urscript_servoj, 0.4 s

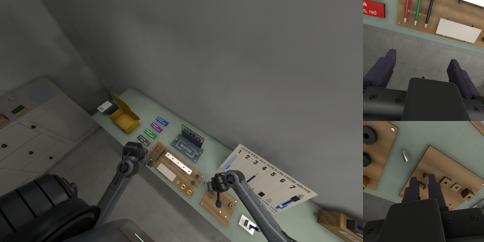R joints 38 24 -77 82 -73 -43 99, 343 -120 79, -6 -6 -100, 62 -79 1, 20. L joints -32 -3 10 132 15 -99 -25, 234 314 211, 0 0 -100, 0 -100 0, 94. Torso joints 693. Base. Camera 216 37 970, 42 28 -86, 55 -84 0
servoj([0.6573, 0.4239, -1.3469, 1.4265, -1.2793, -0.7581, 1.7254]) # right
rq_move(202) # right
servoj([-0.5666, -0.0602, 0.1745, 2.2964, 0.2633, -1.7338, -0.4396]) # left
rq_move(0) # left
set_torso([0.693])
set_base([0.000, 0.000, 0.0000])

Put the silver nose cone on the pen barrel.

servoj([0.6816, 0.2716, -1.3955, 1.2495, -1.2251, -0.7516, 1.5774]) # right
servoj([-0.5660, -0.0619, 0.1756, 2.2961, 0.2637, -1.7341, -0.4417]) # left
set_base([0.000, 0.000, 0.0003])
